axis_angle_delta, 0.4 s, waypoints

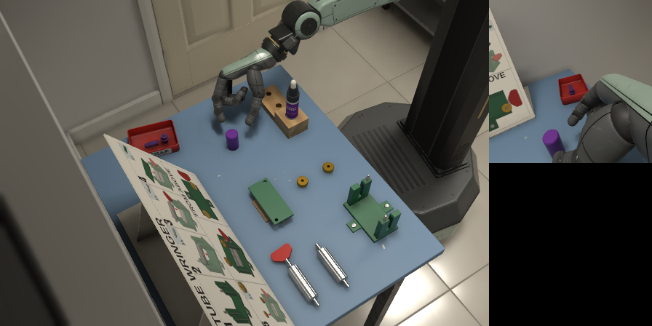R 668 118 61, 38 63 -68, 85 -52 0, 27, tips 19 24 149, 20 88 150, 8 52 89, -13 48 80. Base. Camera 900 868 1036, -17 -53 -83, -93 37 -4

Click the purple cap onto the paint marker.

position: 1.2 1.8 -2.0; gripper: 2.1; thumb: 0.0 0.3 0.0; index: 0.0 -0.3 0.0; middle: -0.1 0.0 0.0; ring: 0.0 0.1 0.0
base: 0.0 0.0 0.0
